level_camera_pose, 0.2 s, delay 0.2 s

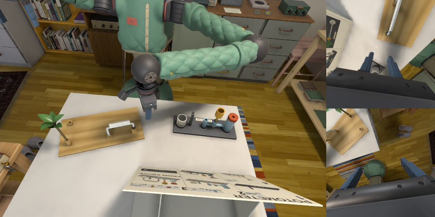R -487 311 628, 0 100 0, -99 0 14, 110. L -33 547 427, 0 100 0, -29 0 96, 40. Camera 713, 4 77 63, 100 -6 0
R378578407500600500401500514110 L492637357500600500471500596040

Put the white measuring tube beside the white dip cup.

L473642354500600500473500596040
